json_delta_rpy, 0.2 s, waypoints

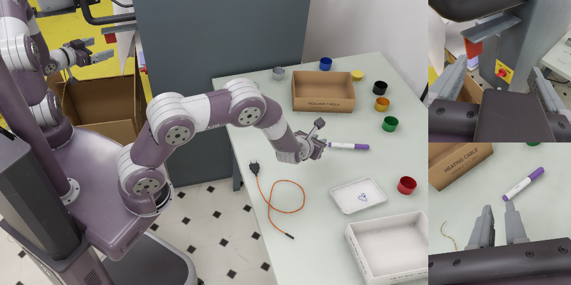R 569 -441 100, 84 -8 -54, -10 -100 0, 20. L 433 356 245, 96 -6 -27, -8 -99 -7, 94. Base. Camera -290 -677 1056, 53 40 -75, 57 -82 -4

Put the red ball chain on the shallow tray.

{"right": {"position": {"x": 16.2, "y": 57.4, "z": -1.1}, "rotation": {"roll": -0.1, "pitch": -0.2, "yaw": 8.0}}, "left": {"position": {"x": 0.5, "y": 0.4, "z": -0.4}, "rotation": {"roll": 0.0, "pitch": -0.1, "yaw": 0.0}}}
